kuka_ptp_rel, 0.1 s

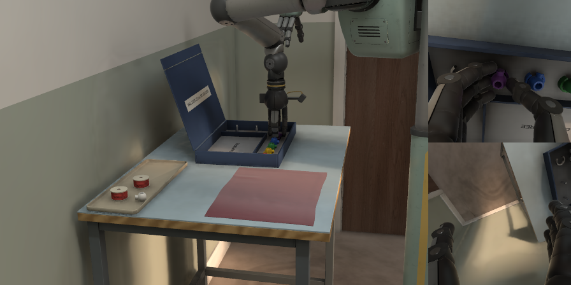R joints 132 48 -130 106 -76 24 51, 514 -319 298, 0 0 -100, 0 100 0, 126, tips 0 -75 145, 23 74 147, 0 74 147, -23 74 147. L joints 84 3 -113 95 -68 -8 114, 417 -34 29, -1 0 -100, -38 93 0, 19, tips 0 17 144, 23 -13 145, 0 -19 147, -23 -13 145. Torso joints 785. Base. Camera -499 1568 535, 57 -78 -28, -81 -58 -4

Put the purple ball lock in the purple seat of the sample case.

L: GRIP(20.6)
L: SET_ring({ring_x 0.0, ring_y -1.1, ring_z 0.0})
